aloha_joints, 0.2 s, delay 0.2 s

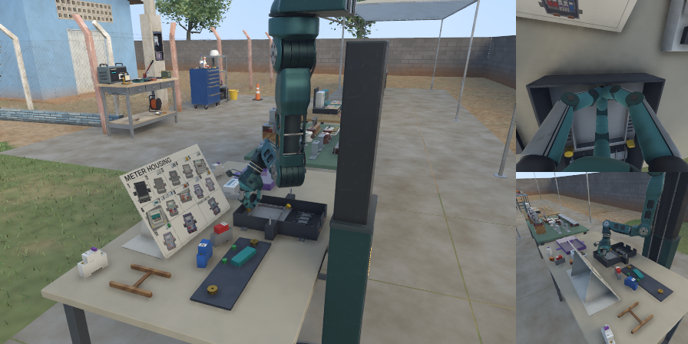R joints 57 -4 101 38 -103 63, 304 -209 51, 17 -16 -97, -48 -88 6, 0, tips 0 -5 152, 6 3 152, -6 3 151. Torso joints 841. Base. Camera -185 959 646, 34 -88 -34, -93 -36 0
[0.998, -0.064, 1.761, 0.671, -1.803, 1.107, 0.00, 0.000, -0.005, 0.152, 0.006, 0.003, 0.152, -0.006, 0.003, 0.151, 0.841, 0.000, 0.000, 0.000]

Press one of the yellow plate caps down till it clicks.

[0.995, -0.066, 1.765, 0.665, -1.796, 1.116, 0.36, 0.000, 0.029, 0.124, -0.033, -0.019, 0.109, 0.032, -0.019, 0.110, 0.841, 0.000, 0.000, 0.000]
